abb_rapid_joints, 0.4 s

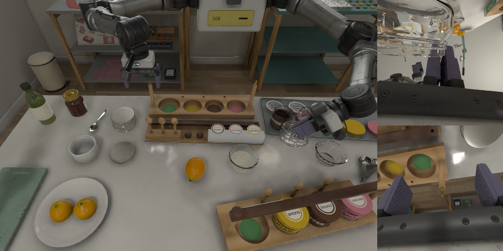R joints 87 59 -79 102 90 -99 43, 518 -344 194, 0 0 -100, 0 -100 0, 94. L joints 79 35 -85 65 132 -57 87, 677 158 127, 13 -79 -60, 94 -9 32, 5. Torso joints 382. Base. Camera 1133 -179 646, -68 -1 -74, -1 100 -1
T_ROB_R: MoveAbsJ [86.9,58.8,-79.0,101.6,90.1,-98.6,42.6], vmax, fine, tool0;
T_ROB_R: g_MoveTo 94.0;
T_ROB_L: MoveAbsJ [79.1,35.4,-85.5,64.6,131.7,-56.6,86.8], vmax, fine, tool0;
T_ROB_L: g_MoveTo 5.2;
Set_torso [382.0];
Set_base [0.0,0.0,0.0];

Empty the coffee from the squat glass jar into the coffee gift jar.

T_ROB_L: MoveAbsJ [75.8,26.6,-84.3,43.6,136.5,-59.2,96.2], vmax, fine, tool0;
T_ROB_L: g_MoveTo 0.3;
Set_base [-0.1,0.1,0.0];
